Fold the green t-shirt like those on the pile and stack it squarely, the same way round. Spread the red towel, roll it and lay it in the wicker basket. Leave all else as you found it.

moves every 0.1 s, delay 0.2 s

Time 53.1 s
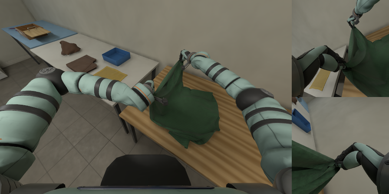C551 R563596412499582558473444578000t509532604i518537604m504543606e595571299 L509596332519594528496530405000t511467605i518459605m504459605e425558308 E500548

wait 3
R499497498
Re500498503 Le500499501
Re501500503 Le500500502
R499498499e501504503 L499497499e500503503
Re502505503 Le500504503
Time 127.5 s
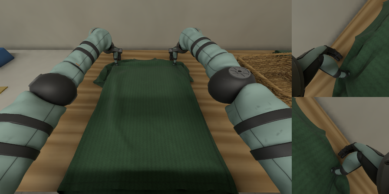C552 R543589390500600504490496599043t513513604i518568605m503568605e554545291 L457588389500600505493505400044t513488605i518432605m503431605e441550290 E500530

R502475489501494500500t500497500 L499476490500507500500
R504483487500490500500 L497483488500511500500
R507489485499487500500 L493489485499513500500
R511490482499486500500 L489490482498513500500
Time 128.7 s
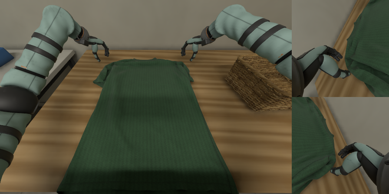C552 R557571369500600503447498585045t513511604i518568605m503568605e596535280 L443570368500600502449502414045t513489605i518432605m503431605e411556283 E500530

R512495484499494500500 L488495484499506500500
R506496491499496500500 L493497490499504500500
R503498496
R501499498
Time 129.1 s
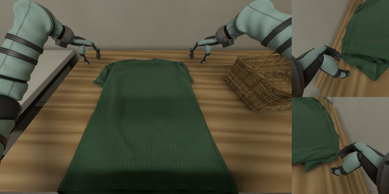C552 R564568360500600502436499577045t513511604i518568605m503568605e605534274 L436568358500600501438501422045t513489605i518432605m503431605e402557278 E500530

hold
hold
L500498498
Rt500501500i500499500m500499500 Lt500499499i500501500
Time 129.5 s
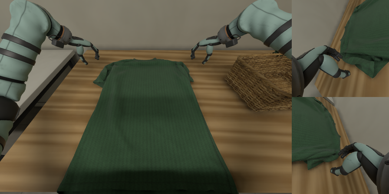C552 R565568359500600500434500576045t513511604i518568605m503568605e606534274 L435568357500600500437500423045t513489605i518432605m503431605e402557278 E500530

R499499498500501500500t500505500i500495500m500495500 L500500498t500495499i500505500m500504500
R498501496500503500500 L501501496500499500500t500495500
R497503493500506500500t500505500i500495500m500495500 L503502494500497500500i500505500m500504500
R496505491500509500500t500505500i500497500m500498500 L504505491500495500500t500501500i500501500
R496507489500513500500t500499500i500500501 L504508489500494499500t501491499i500506499m500503500
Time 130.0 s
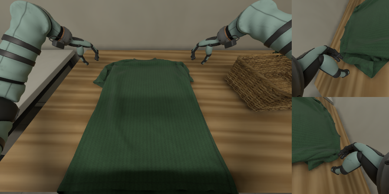C552 R564568358500600500437500578036t513515605i518564605m503564605e606534273 L435568356500600500438500422037t513485604i518436605m503435605e401557277 E500530

R494508488500515500500t500505499i500497500m500498500 L505509489500494499500t500499500i500501500
R494508489500515500500t500500499i500499500m500499500 L505509490500494500500t500491499i500506500m500503500
R495509490500515501500t500500501 L504509491500493500500t499503501i500499501m500501501
R496509492500515501500t500498501i500501500 L503509492500493500500
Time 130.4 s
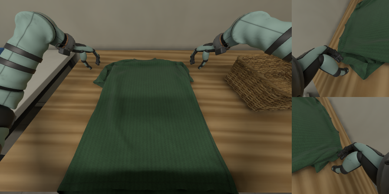C552 R562572354500600500454500589030t513518604i518561605m503562605e610533270 L438573352500600500445500417029t513481604i518439605m503438605e398561274 E500530

R498509495500515500500 L502508494500494500500
R499515497500511500500 L501515497500496500500t500502500
R499522498500505500500 L500522498500498500500
R500521498500502500500 L500521499500499500500
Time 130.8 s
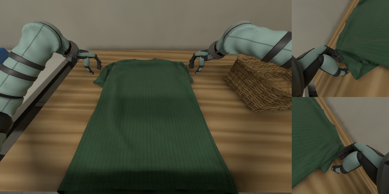C552 R561577352500600501475499597032t513517605i518562605m503561605e611531268 L439577350500600500453500412031t512483605i518439606m503438606e395564272 E500530

R500514498e497504504 L501514499
R500507498 L500506498
R500501499 L500501498
L500499499
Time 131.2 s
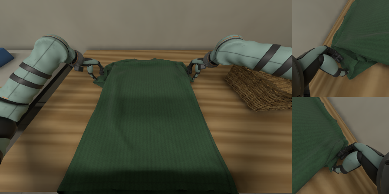C552 R561586351500600501478499598032t513517605i518562605m503561605e611534269 L439586350500600500455500411032t512483605i518439606m503438606e395569269 E500530

hold
hold
hold
hold
L500498500
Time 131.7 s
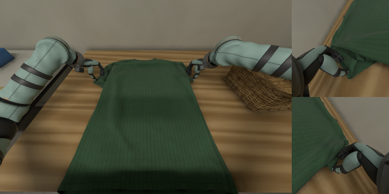C552 R561586352500600501478499598032t513517605i518562605m503561605e611534269 L439586350500600500455500411032t512483605i518439606m503438606e395569269 E500530

hold
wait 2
R500500498 L500500499
R500502499 L500502499
R500503499 L500502499
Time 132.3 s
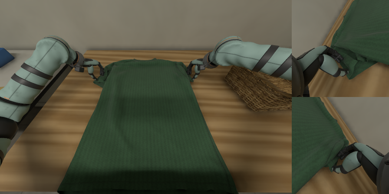C552 R561586352500600501478499597032t513517605i518562605m503561605e611534269 L439586350500600500455500411032t512483605i518439606m503438606e395569270 E500530

R500503499 L500502499
R500502499 L500503498
R500502499 L500503498
R500503499 L500503499
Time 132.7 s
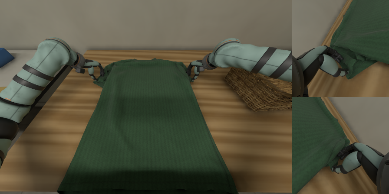C552 R561588352499600501478499598032t513517605i518562605m503561605e611535269 L439588350500600500455500411032t512483605i518439606m503438606e395570269 E500530

R500504499 L500504499
R500498499 L500498499
Rt500500499 Li500499499m500500499
hold
